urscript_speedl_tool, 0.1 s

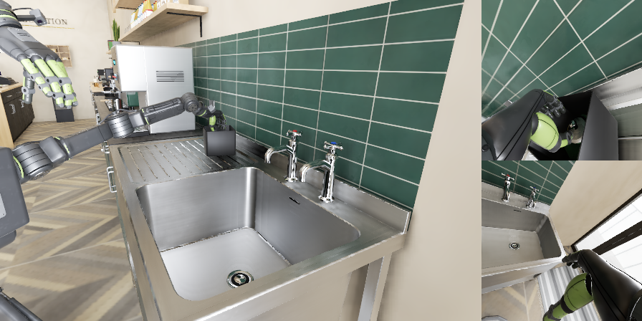R -398 69 579, 0 100 0, 96 0 -29, 96, tips 15 -12 123, 21 106 124, 4 106 125, -13 107 122, -28 104 102. L -99 287 1297, 20 93 30, -59 36 -73, 37, tips 15 -21 124, 21 -72 126, 4 -72 125, -12 -73 122, -28 -74 109. Camera 677, 0 32 95, 100 -1 0

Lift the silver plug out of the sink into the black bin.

speedl(in_tool([0.000, 0.000, 0.000, 0.00, 0.00, 0.00]), a=5) # right
rq_move(0) # right
set_thumb([0.000, 0.000, 0.000]) # right
set_index([0.000, 0.000, 0.000]) # right
set_middle([0.000, 0.000, 0.000]) # right
set_ring([0.000, 0.000, 0.000]) # right
set_little([0.000, 0.000, 0.000]) # right
speedl(in_tool([-0.009, -0.001, -0.056, 0.00, 0.00, 0.00]), a=5) # left
rq_move(151) # left
set_thumb([-0.002, 0.022, -0.007]) # left
set_index([0.000, -0.021, 0.000]) # left
set_middle([0.003, -0.014, 0.000]) # left
set_ring([0.000, -0.027, 0.000]) # left
set_little([0.000, -0.028, 0.000]) # left
